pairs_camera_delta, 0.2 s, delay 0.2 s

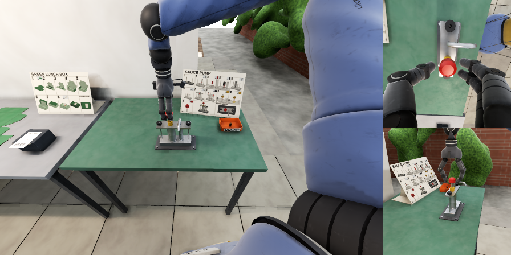R -109 -72 665, 0 74 67, -1 67 -74, 53, tips 0 -39 177, 15 37 178, -15 37 178. Camera 607, 0 -74 -67

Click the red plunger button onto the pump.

position x=-1 y=-30 z=-28 grip=+47 thumb thumb_x=+0 thumb_y=-26 thumb_z=+0 index index_x=+0 index_y=+26 index_z=+0 middle middle_x=+0 middle_y=+26 middle_z=+0
